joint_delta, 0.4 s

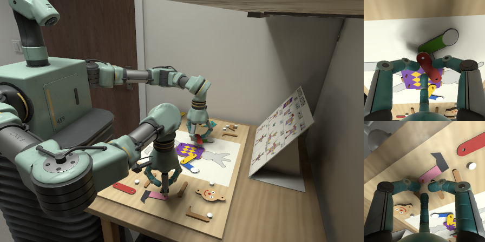R joints 86 27 -86 103 -131 114 107, 479 -91 52, 0 0 -100, -37 93 0, 17, tips 0 -17 132, 14 8 132, -14 8 132. L joints 79 45 -77 96 123 -118 -70, 522 260 41, 0 -1 -100, 94 34 0, 27, tips 0 26 133, 15 -10 132, -17 -10 132. Torso joints 321. Base. Camera 639 -608 547, -19 88 -44, 97 23 4

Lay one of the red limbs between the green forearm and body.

R500500501501499500501501t500500500i500500500m500500500 L483502515497492490432485t500495497i500505499m499502500 B500500500
